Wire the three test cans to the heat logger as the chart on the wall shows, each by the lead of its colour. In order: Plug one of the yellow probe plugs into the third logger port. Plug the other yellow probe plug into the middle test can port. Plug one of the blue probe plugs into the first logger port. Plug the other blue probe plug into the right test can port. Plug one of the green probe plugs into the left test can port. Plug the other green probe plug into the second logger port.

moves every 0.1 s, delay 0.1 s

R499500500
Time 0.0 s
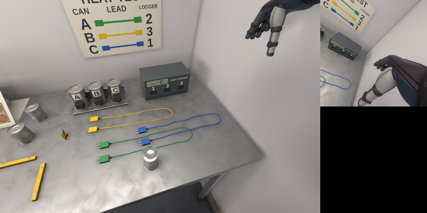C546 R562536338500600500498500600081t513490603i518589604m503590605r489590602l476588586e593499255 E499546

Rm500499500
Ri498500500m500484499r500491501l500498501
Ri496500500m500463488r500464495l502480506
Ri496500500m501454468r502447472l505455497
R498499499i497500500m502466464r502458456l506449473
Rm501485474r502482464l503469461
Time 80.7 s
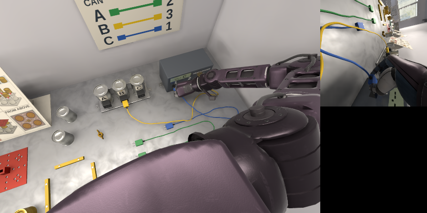C565 R524655341478585548409501458009t504524603i514553605m505538553r491536547l482535542e592571302 E474565

hold
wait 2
R498499498
hold
R499499498
Rt516537481
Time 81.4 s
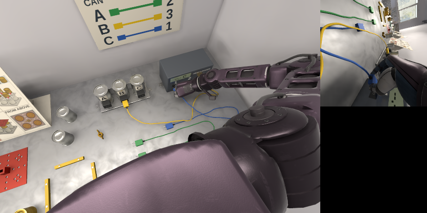C565 R524654340478585548410500457009t504524603i514553605m505538553r491536547l482535542e592571302 E474565

hold
hold
R499500501501499499500
R500501502502497499500
R499500504
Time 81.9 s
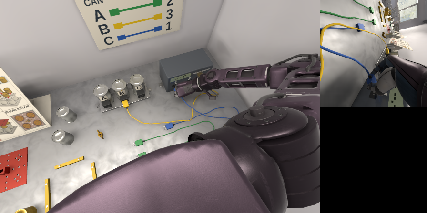C565 R524654340478585548410501457010t508523604i514553605m505538553r491536547l482535542e592571302 E474565

R497500506501498500500t509538480
R496500508500498500500
R495499509500498500500t506539480
R495499508e495500506
hold
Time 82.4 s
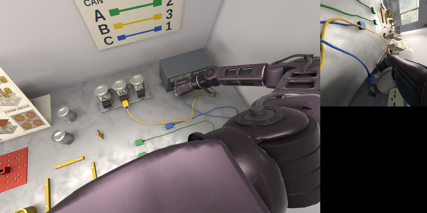C565 R523655344476585548412502453011t512522604i513553605m505538553r491536547l482535542e590572303 E474565

Rt504538480
R497499504
R497499504500499500500
R496499506500498500500
R495499508501497500500
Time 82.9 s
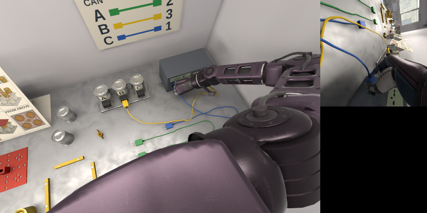C565 R523655344476585548412502452010t511522604i513553605m505538553r491536547l482535542e589572304 E474565

R495499509501497500500t503538481
R494499510
R494499510500498500500
R494499510501497500500
R494500509501497501500t501538481i507463477
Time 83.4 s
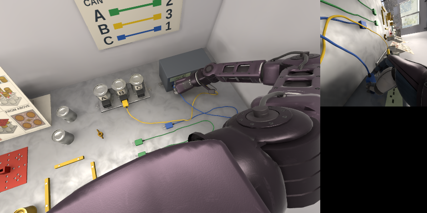C565 R523654346474585546414502448010t512522604i514554605m505538553r491536547l482535542e588572306 E474565

R494499508501497501500
R494499508501497500500
Rt499537481
R494499507500499500500t505538480i507463478
R494500507500499501500
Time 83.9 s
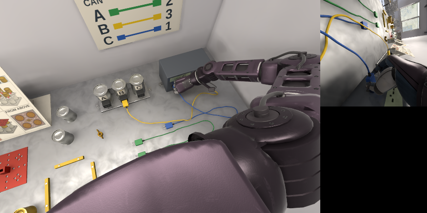C565 R522654347472585546417503444010t513523604i514554605m505538553r491536547l482535542e587573306 E474565

hold
hold
R497500502501503500500
R497500499501506500500t501536481
R498500497500508500500
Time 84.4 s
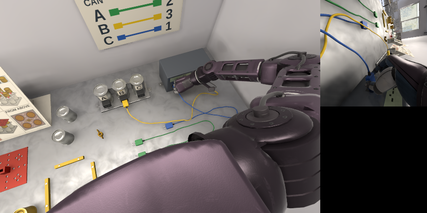C565 R522654346472584546416503445010t515524604i513555605m505538553r491536547l482535542e587573306 E474565

R499500495500507501500
R498500496500504501500
R498499497
hold
hold
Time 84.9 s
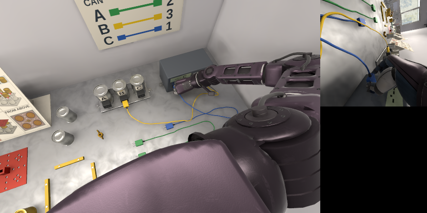C565 R523654345477584549412502453010t511524604i513555605m505538553r491536547l482535542e590572303 E474565

R498499499t502520493i503478492
R498499500t500499500i500499500
R498499500t500498500i500502500
Rt500497500i500504500
Rt500490500i500511500m500500502r500500501l500500501
R499499499t501490500m500500505r500498505l500498504
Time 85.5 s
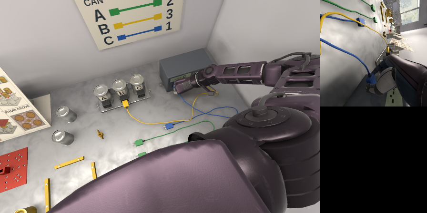C565 R523654345476584549412502453016t511520604i512558605m505538553r491536547l482535542e589572304 E474565

R499495498t501493500i500505500r500499504l500499503
R500491496t501499500m500500505r500499505l501499505
R501485494m500499504r500499504l501499503
R502480492500499500500m500499504r500499504l501499503
R503478489499493499500r500500502
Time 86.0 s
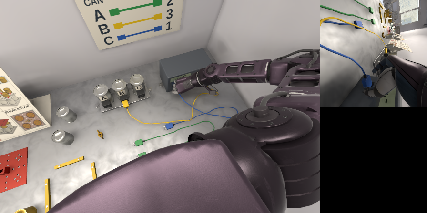C565 R523650343476584549412502453026t512512604i512566605m505537560r491534554l482533548e591569303 E474565

R504480486498485499500l500500501
R503483484497481499500l500500501
R502485483497481499500
R499487481498481498500
R497489479498481498500
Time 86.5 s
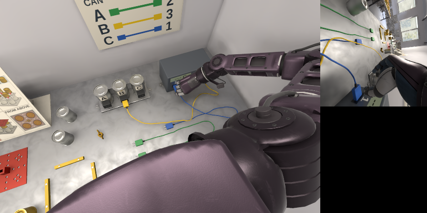C565 R525640335466586538428502431026t512512604i512566605m505536562r491534555l482533550e595563301 E474565

R495493479498482498500
R494496479498482498500
R493498478498481498500
R493499478498481498500e494501507
R492500477499481498500
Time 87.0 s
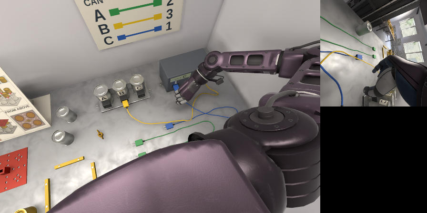C565 R522638324459588522456501410026t512512604i512566605m505536562r491534555l482533550e594563303 E474565

R493501478499482497500
R493503477499481497500
R493504478499481498500
R492505478499482498500
R493506479499482497500
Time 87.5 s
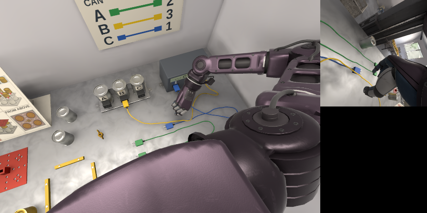C565 R519639311457590506489501401026t512512604i512566605m505536562r491534555l482533550e589566307 E474565

R493510481500482497500
R494514483500481497500
R495518488500482497500
R496520493500483497500
R498517496500486498500
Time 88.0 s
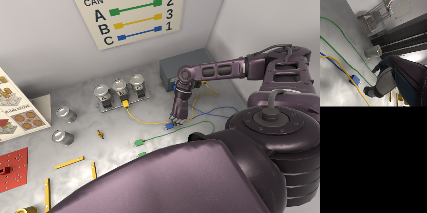C565 R516647303462592492522500402026t512512604i512566605m505536562r491534555l482533550e581573312 E474565

R499512498500490499500
R499507499500495499500
R499502499
hold
R500499500501500500500
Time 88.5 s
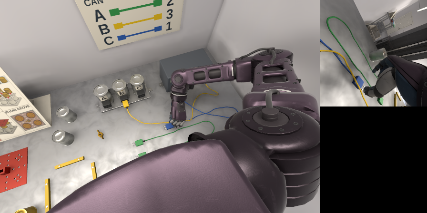C565 R516651302465593487534499406026t512512604i512566605m505536562r491534555l482533550e575577314 E474565

hold
R499500499
hold
R497504498
R496509497
R495516496e491507502
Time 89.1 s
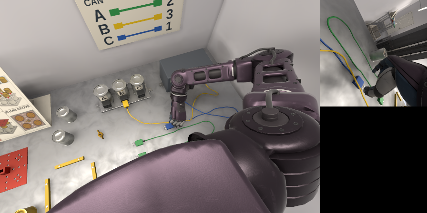C565 R516652302465593488534500406026t512512604i512566605m505536562r491534555l482533550e575578314 E474565

R494521496
R495525497500500500500
R497525497t500505500i500495500
R499517498
R500507500t500505500i500495500
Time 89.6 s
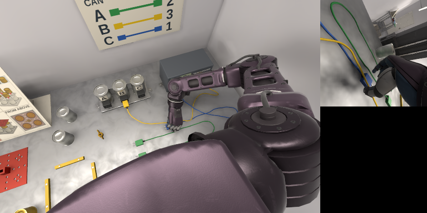C565 R514663301465593487534500406024t512513604i512565605m505536562r491534555l482533550e570584314 E474565

R499502500t500504500i500495500
R499500499i500495500
Rt500503500i500495500
Rt500503500i500495500
Rt500504500i500495500
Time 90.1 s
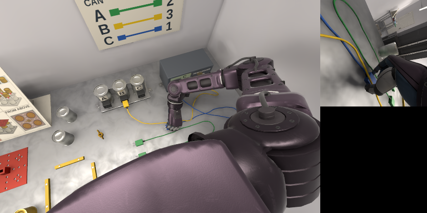C565 R514665301465593487534500406014t513519604i513557605m505536562r491534555l482533550e569585313 E474565

Rt500501500i500498499
Rt501516496i503483494m500500499r500500499l500500499
Rt503531488i506469485m500500497r500500497l501500498
R499497499t505540480i508463478
R499493499m500500497l501500498
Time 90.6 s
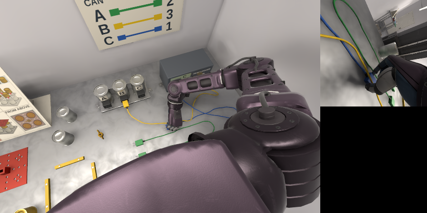C565 R514665301465593487534500406010t512521604i513552605m505536560r491534553l482533549e569585313 E474565

R499489500m500500497r500500498l501500498
R499486500r500500498
R500485499i508463478m500500497r500500498l500500498
R500487499
R499493499t505539480i508462477m500500498r500500498l500500498
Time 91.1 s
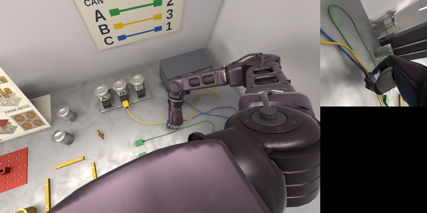C565 R514659301465593488534500406010t512523604i513553605m506537556r492534551l482533546e572582314 E474565

Rm500500498r500501498l500501498
hold
hold
Rm500501499r500501499l500501499
hold
R500500499
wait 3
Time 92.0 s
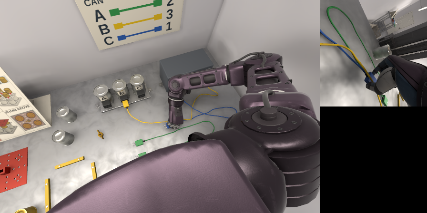C565 R514658301465593487534500406010t512523604i513554605m506538553r492535548l482535543e572581314 E474565

R500495499500504500500
R499490499500508500500
R498486500500512500500
R497483500499515499500
R493482502499517499500
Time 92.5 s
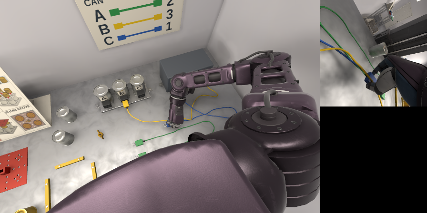C565 R514653301464593492521500402010t512523604i513554605m506538553r492535548l482535543e575579313 E474565

R490483504499519500500
R486487506500519500500
R484491506500518500500
R482493508500518500500e500496502
R481495508499519500500
